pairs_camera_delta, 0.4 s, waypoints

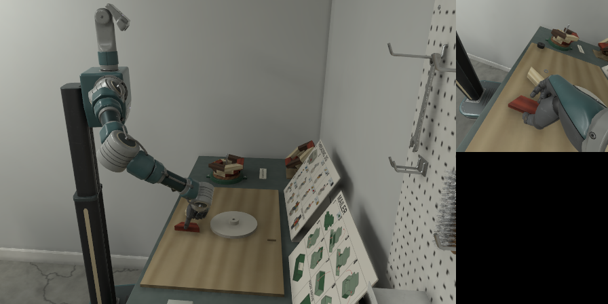R -153 268 1418, -36 85 38, 16 -35 92, 24, tips 15 19 124, 15 74 125, 6 44 74, -10 40 66, -21 39 60. Base. Camera 1648, 0 -94 -35

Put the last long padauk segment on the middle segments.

position x=+0 y=+13 z=+5 rotation rx=+0.0 ry=+0.0 rz=-0.1 grip=-8 thumb thumb_x=+0 thumb_y=+4 thumb_z=+0 index index_x=+0 index_y=-7 index_z=+0 middle middle_x=+0 middle_y=+0 middle_z=+0 ring ring_x=+0 ring_y=+0 ring_z=+0 little little_x=+0 little_y=+0 little_z=+0 | base forward=+0 left=+0 turn_left=+0.0
